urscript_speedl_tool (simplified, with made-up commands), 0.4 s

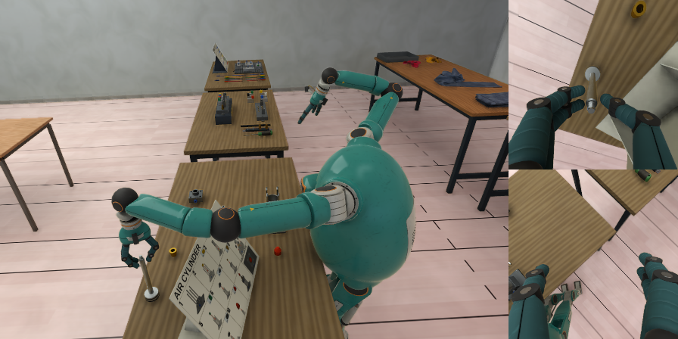R 247 596 1517, -33 91 26, 62 -1 79, 126, tips 0 -75 146, 12 74 147, -12 74 147. L -386 764 746, 0 100 -1, 92 0 38, 22, tips 0 19 144, 12 -20 146, -12 -20 146. Base. Camera 940, -2 51 86, 100 3 0

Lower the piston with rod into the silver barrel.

right: speedl(in_tool([0.000, 0.000, 0.000, 0.00, 0.00, 0.00]), a=5)
right: rq_move(0)
right: set_thumb([0.000, 0.000, 0.000])
right: set_index([0.000, 0.000, 0.000])
right: set_middle([0.000, 0.000, 0.000])
left: speedl(in_tool([0.001, 0.000, 0.010, 0.00, 0.00, 0.00]), a=5)
left: rq_move(211)
left: set_thumb([0.000, -0.011, 0.000])
left: set_index([0.000, 0.013, 0.000])
left: set_middle([0.000, 0.013, 0.000])
set_base([0.000, 0.000, 0.000])
